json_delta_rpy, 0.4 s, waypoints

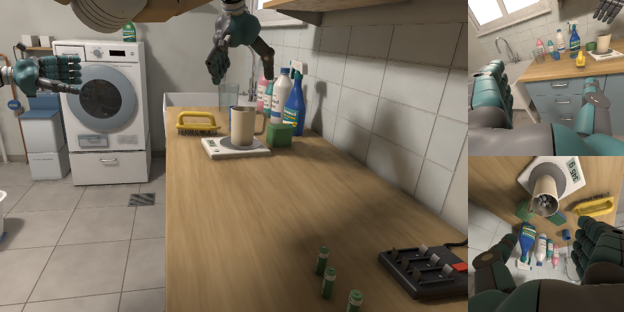R 794 -343 1150, 50 10 -86, -22 98 -1, 124, tips 0 -76 180, 43 74 184, 14 74 184, -14 74 184, -43 74 184. L 620 264 1072, 84 -55 -7, -55 -81 -23, 156, tips 0 97 180, 43 -93 183, 14 -93 183, -14 -93 183, -43 -93 183. Camera -13 -841 1247, 78 50 -36, 55 -83 4

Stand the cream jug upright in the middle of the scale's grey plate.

{"right": {"position": {"x": 0.7, "y": -0.2, "z": 5.0}, "rotation": {"roll": 0.1, "pitch": 0.1, "yaw": 0.1}, "grip": 0.80, "thumb": {"thumb_x": 0.0, "thumb_y": -1.2, "thumb_z": -0.3}, "index": {"index_x": 0.0, "index_y": 0.4, "index_z": -0.1}, "middle": {"middle_x": 0.0, "middle_y": 0.4, "middle_z": -0.1}, "ring": {"ring_x": 0.0, "ring_y": 0.4, "ring_z": -0.1}, "little": {"little_x": 0.0, "little_y": 0.4, "little_z": -0.1}}, "left": {"position": {"x": 0.4, "y": -0.3, "z": -0.1}}}
